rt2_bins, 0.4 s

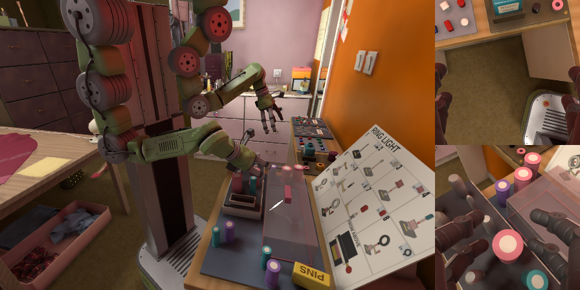R 360 87 116, 16 74 -66, 98 -21 0, 49, tips 18 -32 147, 18 32 147, -18 31 146, -18 -31 146. L 265 410 151, 40 12 -91, 21 -98 -4, 126, tips 18 74 147, 18 -74 147, -18 -74 147, -18 74 147. Base. Camera 640 -443 495, -58 68 -45, 77 64 -3

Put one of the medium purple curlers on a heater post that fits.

0 129 127 139 128 128 128 159 128 129 128 128 128 128 128 127 128 128 129 128 128 128 128 128 128 128 0 128 128 128 128 128 128 128 128 128 128 128 128 128 128 128
